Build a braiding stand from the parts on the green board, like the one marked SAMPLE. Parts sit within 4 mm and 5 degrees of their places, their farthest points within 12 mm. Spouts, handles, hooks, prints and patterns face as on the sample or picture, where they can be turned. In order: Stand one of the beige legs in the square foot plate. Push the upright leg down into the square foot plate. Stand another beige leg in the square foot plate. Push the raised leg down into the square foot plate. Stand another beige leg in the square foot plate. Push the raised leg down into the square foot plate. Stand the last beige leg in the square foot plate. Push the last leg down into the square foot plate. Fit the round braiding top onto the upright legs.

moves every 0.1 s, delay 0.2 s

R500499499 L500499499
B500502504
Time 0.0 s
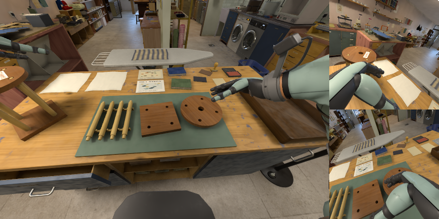C549 R537553311416554508534540585081t513490603i518589604m503590605e620568273 L410531325530551581596485475080t513510603i518411604m503410605e385502219

L500498498 B500507514
B499510520
B499508515
hold
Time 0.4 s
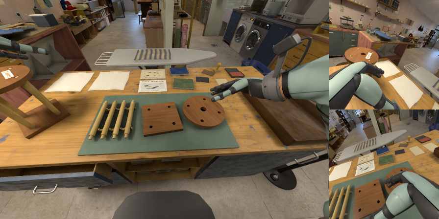C549 R536554311416554508534540585081t513490603i518589604m503590605e620568272 L410530325529552580596485475080t513510603i518411604m503410605e384502220

hold
hold
hold
hold
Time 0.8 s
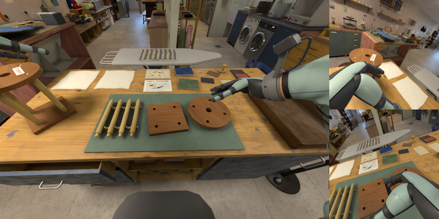C549 R537553311417555508534540585081t513490603i518589604m503590605e621568274 L410531325530551580595485474080t513510603i518411604m503410605e386502219

hold
hold
hold
hold
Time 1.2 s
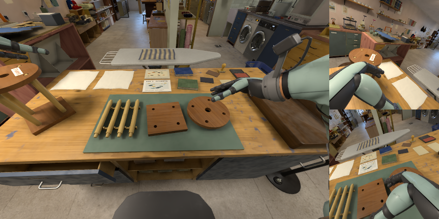C549 R537553311416554508534540585081t513490603i518589604m503590605e620568273 L410531325530551580596485475080t513510603i518411604m503410605e385502219

hold
Rt506503501i500503499m500501500
Rt531522501i501508497m500508499
Rt549548489i503521488m500519496
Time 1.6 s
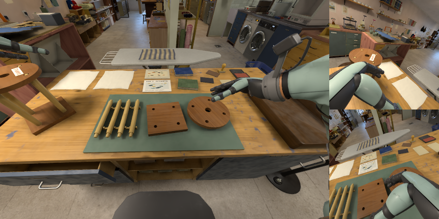C549 R537553311416554508534540585081t513490603i518589604m503590605e620568273 L410531325530551580596485475080t513510603i518411604m503410605e385502219

Rt544570472i504527481m500530487
Rt512577460i504524481m500529483
Rt489558467i502515486m500517489
Ri501505494m500508493
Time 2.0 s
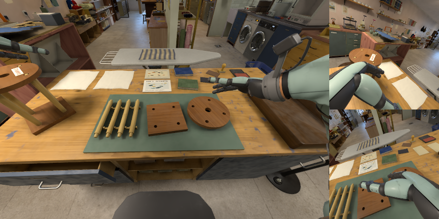C549 R537553311416554508534540585058t565541590i521612591m503613598e620568273 L410531325530551580596485475080t513510603i518411604m503410605e385502219

Rt486512494i500502497m500505495
Rt492504499i500500499 Lm500501500
R500500498497500501500t496502499i500500499 L496501498498499497500t500494501i500506501m500506500
R499501497491501504500 L490505498495498493500t500489501i500511501m500512500
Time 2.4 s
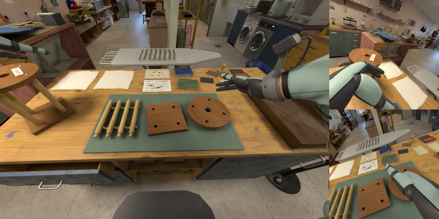C549 R537553311416554508534540585025t550586563i522619584m503627587e620568273 L410531325530551580596485475080t513510603i518411604m503410605e385502219

R498503496485501507500i500501499 L483511498492496487500t500488501i500512501m500512500
R497504494479501508500i500501499 L480517497488496481500t500488500i500511500m500512500
R495503491471500510500i501503496e489510510 L482521497486498474500t500489500i500511500m500512500
R494502487465500512500e485514512 L488524498485501467500t500495500i500503500m500502500
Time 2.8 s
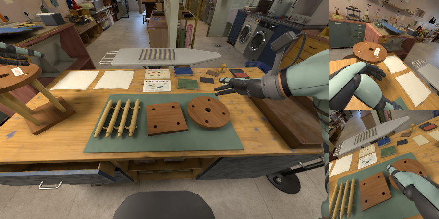C549 R536555310413549500532557576023t546587562i522617585m503629586e619570274 L405535325534554577593469481064t513499605i518422606m503422605e382505219

R495500484461498512500e485515511 L499525501485504463500t501480498i500513499m500507499
R497496483460496511500e484515511 L510523505487507462500t500496500i500503500m500503500
R499492482461494509500e483514511 L519519509491508462500t500488499i500508499m500506499
R501489482461492508500e482513511 L526516512494508461500t499505500i500498500m500501500
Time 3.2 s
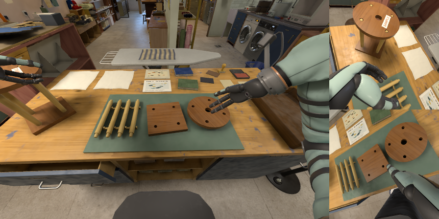C549 R534555303406527477518592534024t546587562i522618585m503629586e614575279 L403545325563544564564424490041t513486604i518434605m503430605e376514221

R504485483460489507500e481512511 L531515516496507460500i500498500
R507482485461486506500e480512511 L534516519497505460500
R510480488462484504500e479511510 L535519522498500460500
R513479491462482503500e480510509 L534523523497494460500
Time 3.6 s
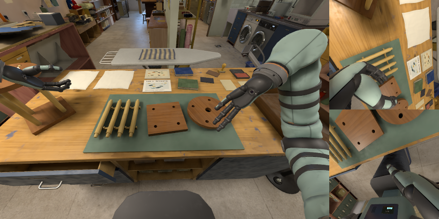C549 R535549295409496458507597477024t546587562i523618585m503629586e606581283 L416552331585504553509401493040t512486604i518434605m503433605e370525231

R515479496464480502500e486504507 L531527521494489461500
R517480502465478502500e486504507 L528530519492484463500
R517481508466476501500e481506509 L524529516489479467500
R516484514467475500500e476509509 L519528513487477471500
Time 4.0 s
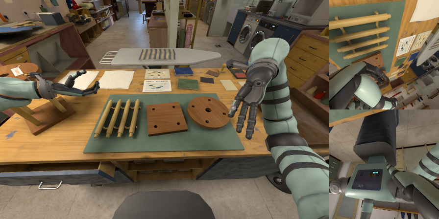C549 R541539293424465445518570431024t546587562i523618585m503629586e598586286 L429562342567460563452412495042t512488604i518433605m503433605e368544242

R511488521467475498500e475510507 L515524510486476474500
R504493528466476496500 L513519507485477477500
R492498530466484495500 L512513504484478481500
R480502530466496494500 L512508502484479483500e517534511
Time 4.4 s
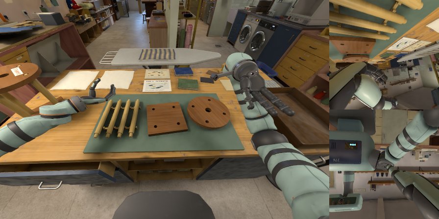C549 R547533301443438445549528417024t546587562i523618585m503629586e589589289 L435574349522455587422438488042t512488604i518433605m503433605e370569245

R475503527469507493500 L514505501484481485500
R475503524472517492500 L516503501483483486500
R478502523475522492500 L518503501481484487500
R482500523477525492500i500502497e523500484 L521504501477486488500
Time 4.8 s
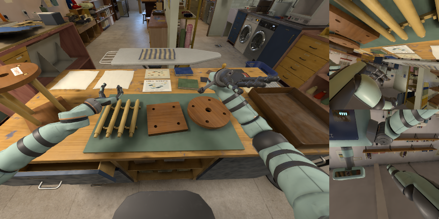C549 R538533315439424478551483416024t546587562i523618584m503629586e590590288 L439579351485477596414455476042t512488604i518433605m503433605e377585249

R486499524478526492500e523499483 L522509500472490489500
R490500526478525491500 L521514499468494489500
R492501527478523490500 L519518496466497488500
R493501528477521489500 L516519492465499487500
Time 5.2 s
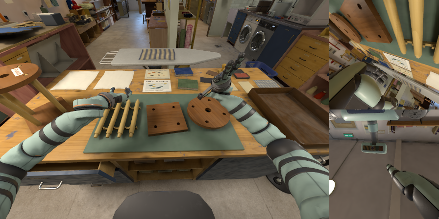C549 R530534328432432528517449416024t546587562i522618585m503629586e599591282 L447584352467518593411462475042t512488604i518433605m503433605e386589263

R494503528476518487500 L513518488465500485500e507487518
R494506527475515486500 L511517485464500482500
R492509526473512486500 L510516485467500481500
R490511525472509485500 L508515486473500482500
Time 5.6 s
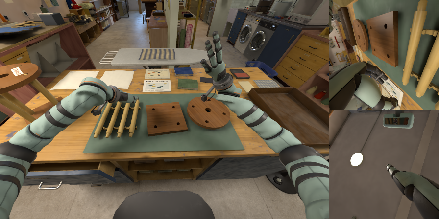C549 R528536342435461566484422439024t546587562i522618585m503629586e606589276 L455594348475568569404474491042t512488604i518433605m503433605e391582273

R488514522470505485500 L507518488480500485500
R486516520468503485500 L505520491485500489500
R485517518466502485500 L503519494491500493500
R484518517464501485500e497470520 L501515497
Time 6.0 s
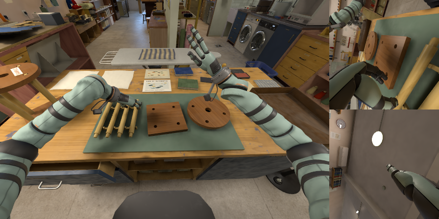C549 R523544354439508579462410479024t546587562i522618585m503629586e609585277 L459603342495592539400496497042t512488604i518433605m503433605e391581275

R486516514463503486500e493466523 L500509498
R488513511463505486500e490461524 L500503499
R492508508466507487500
R497503506471509489500
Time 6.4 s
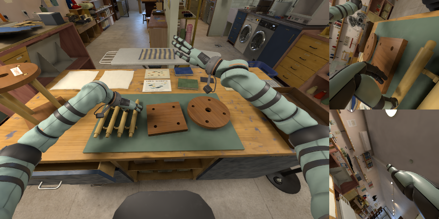C549 R517554361448559562444422528024t546587562i522618584m503629586e607573285 L460609340499594534400500497042t512488604i518433605m503433605e392585273

R502499503479509491500
R503497501486508493500
R503496500492505496500
R502497499497502498500
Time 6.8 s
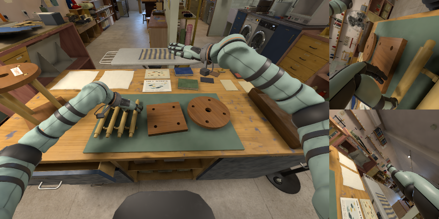C549 R516557364465585538440448561024t546587562i522618584m503629586e603558293 L460610341499594534400500497042t512488604i518433605m503433605e393586273

R501498499 L500498499
Ri500502497
R500498499500500500500
hold
hold
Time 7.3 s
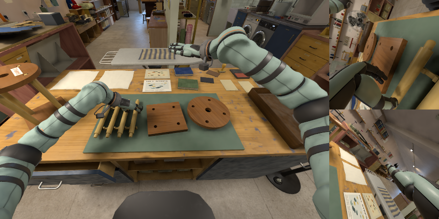C549 R517556364469588535441453566024t546587562i522618584m503629586e601554294 L459610341499594534400500497042t512488604i518433605m503433605e392586273

L500497498
R500499498
hold
hold
L500500499t500499500i500501500
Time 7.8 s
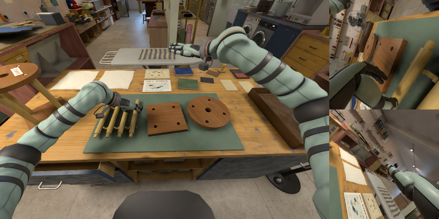C549 R517557364469588535441453566024t546587562i522618584m503629586e601554294 L459609340499594534400500497042t512488604i518433605m503433605e392585273

L498509500t500495500i500505500m500504500
L497518501
L498518500t500495500i500505500m500504500
L499513499t500496500i500505500m500504500
L500507499t500497500i500505500m500504500
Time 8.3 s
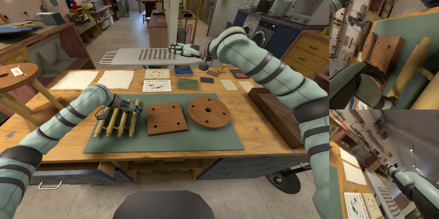C549 R517557364469588535441453566024t546587562i522618584m503629586e601554294 L459614341499594534400500497036t512485604i518437605m504435605e393588272

L501503499t500497500i500505500m500504500
L501501499t500497500i500505500m500504500
Lt500497500i500505500m500504500
L500499499t500497500i500505500m500504500
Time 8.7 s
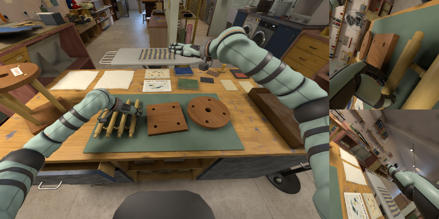C549 R517557364469588535441453566024t546587562i522618584m503629586e601554294 L459618341499594534400500497027t512481604i518442605m504440605e393590270

Lt500496501i500500499m500504501
Lt500499500i500500499m500504500
Lt500501500m500505500
Lt500495498i500506499m500501499
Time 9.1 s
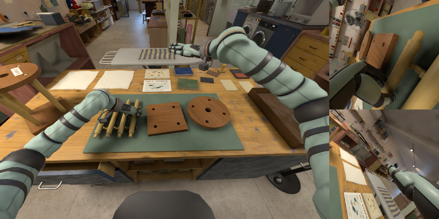C549 R517557364469588535441453566024t546587562i522619584m503629586e601554294 L459618341499594534400500497021t513479605i518445606m504444605e393590270

Lt501489497i500509498m500502498
Lt502484496i499511498m500504498
Li499510497
Lt501486496
Li500511496
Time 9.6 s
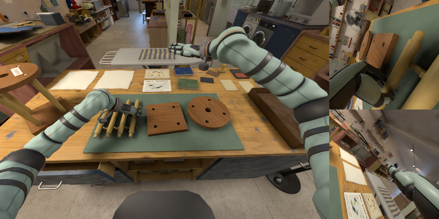C549 R517557364469588535441453566024t546587562i522619584m503629586e601554294 L459618341499594534400500497019t513477604i518446605m503445605e393590270

Ri500500499 Li500511497m500505498
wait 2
Ri500500499 L500487499498498498500e501498503
R499499499i500503496 L500473500496496495500
L500460501491490489500
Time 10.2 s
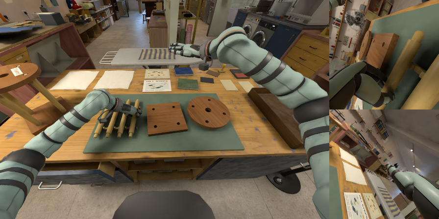C549 R517557364469588535441453566023t546587562i522617586m503629586e601554294 L459618341499594534400500497018t512477604i518446606m503445605e393590270

R499499499 L502452502486484484500
L509454505482479479500
R500499499 L518461509480477477500
L526470512479476476500
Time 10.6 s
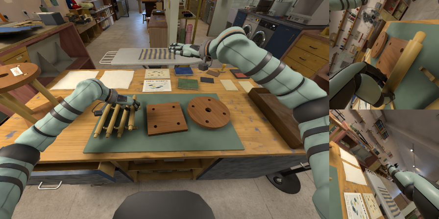C549 R516557364469588535441453566023t546587562i522617585m503629586e601555294 L459603341509597522403514481018t512477604i518446606m503445605e391584273

R500500499 L532478514479476476500
L536483516480476476500
R500499499 L539486516480476476500
L540488515480475476500e525515509
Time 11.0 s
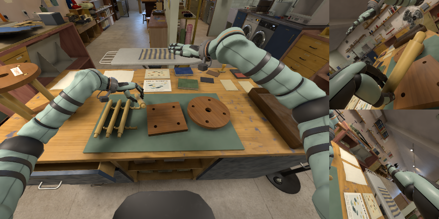C549 R516557364469588535441453566024t546587562i522618585m503629586e601555294 L471590346540592501426533442018t512477604i518446606m503446605e395582278

L540490514480475476500
R500499499 L541492512481476476500
R499499499 L541494511481477478500
L538497508483479480500
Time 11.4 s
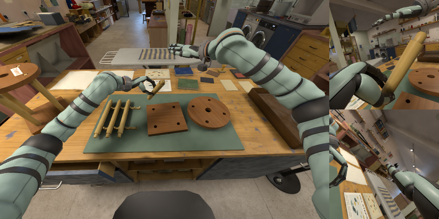C549 R516557364469588535441453566024t546587562i522618585m503629586e601555294 L489584354571570495465529411018t512477604i518446606m503445605e405587282

L535501505486481483500e543527497
L530504502490485487500
L523505499493490491500
L513502498496494495500
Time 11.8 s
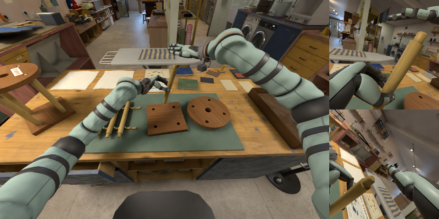C549 R516558364469588535441453566024t546587562i522618585m503629586e600555294 L506582358589545505501509400018t512477604i518446606m503445605e420596283

R499499499 Lt503486496
hold
L499499499
hold
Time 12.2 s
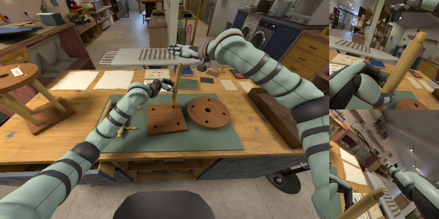C549 R516558364469588535441453566024t546587562i522618585m503629586e600555295 L512584359592538512512501401018t512477604i518446606m503445605e429601282

hold
R499497497
hold
R499497498
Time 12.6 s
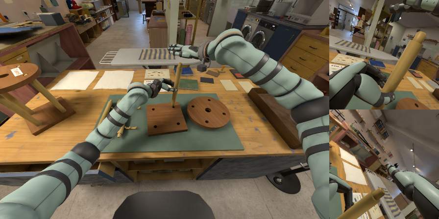C549 R516558364469588535441453566024t546587562i522618584m503629586e600555294 L512584359592538512512502401018t512477604i518446606m503446605e429601282

Ri500502497
hold
hold
R487505498 L498501499499500496500
R477513499 L497504500498500493500
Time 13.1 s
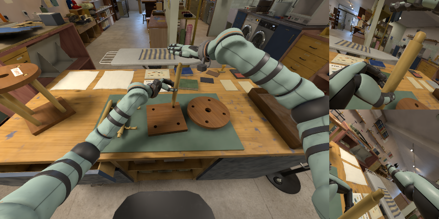C549 R515557364469588535441453566024t546587562i522618584m503629586e600555294 L512584359592538512512502401018t512477604i518446606m503446605e429601282

R477519499 L497504500
R484521499 L498503499
R492519498 L500503498
R498515498 L501502498
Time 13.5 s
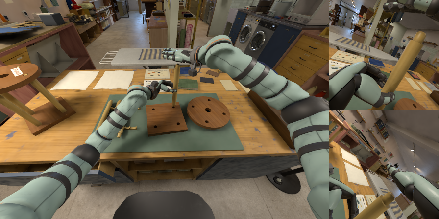C549 R509563364469588535441453566024t546587562i522618584m503629586e596558297 L512586359594533511512499401018t513477604i518446606m503446605e429603280

R500512498 L500501499
R500508499 L500500499
R500506499 L499500499
R499504499 L499500499
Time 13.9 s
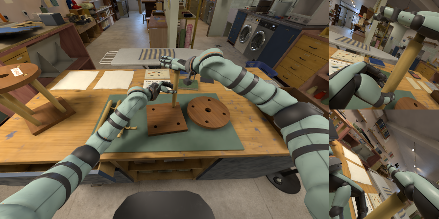C549 R506570364469588535441453566024t546587562i522618584m503629586e595563297 L511587359594533511512499401018t513477604i518446606m503446605e429603280

hold
hold
hold
R500501499 L500499499t502489497i499508497m500503499
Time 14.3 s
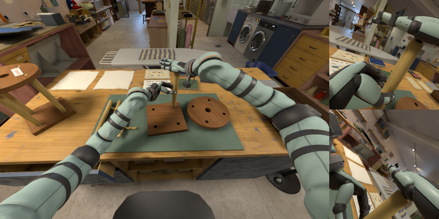C549 R506572364469588535441453566024t546587562i522618584m503629586e595564297 L512588360594533511512499401018t512477604i518446606m503446605e429604280

Lt501496499i500503499m500501499
R500501499 Lt500501500i500499500m500499500
R500502499 Lt500501500i500499500m500499500
Lt500502500i500498500m500498500
R500502500 L498499499501501500500t500502500i500498500m500497500
R500503500 L488498498504504504500t501506500i500493500m500494500
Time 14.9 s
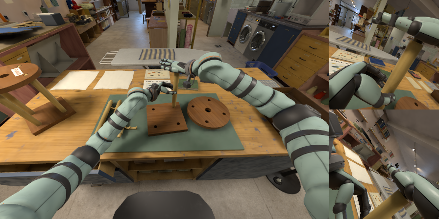C549 R507573364469588535441453566024t546587562i522618584m503629586e595565296 L512588360594533511512499401022t512479604i518445606m503444605e429604280

R499504499 L475498497508508509500t501509500i500489500m500490500
R498505499 L463498494513514514500
R499506499 L456500491517518519500t500505500
R499507499 L454501489519520522500e454469499
